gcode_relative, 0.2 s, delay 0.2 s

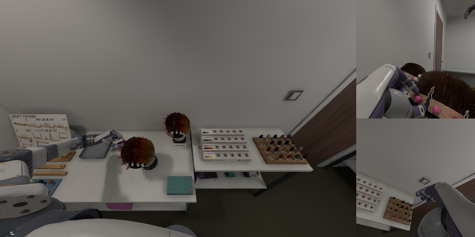R 456 -427 774, 0 0 -100, 100 0 0, 96, tips 15 -12 123, 21 106 124, 4 106 125, -13 107 122, -28 104 102. L 435 424 282, -3 -86 -50, -71 37 -60, 11, tips 16 -28 125, 15 -66 126, 7 -43 74, -10 -40 66, -21 -40 60. Base. Head 13 44. Camera 130 19 857, 70 17 -70, 23 -97 0

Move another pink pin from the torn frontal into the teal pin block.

T2 G91 G1 X0.0 Y0.0 Z0.0 A0.0 B0.0 C0.0 S2.1
T2 M100 (thumb) -0.5 -3.0 0.0
T2 M100 (index) 0.5 3.9 0.1
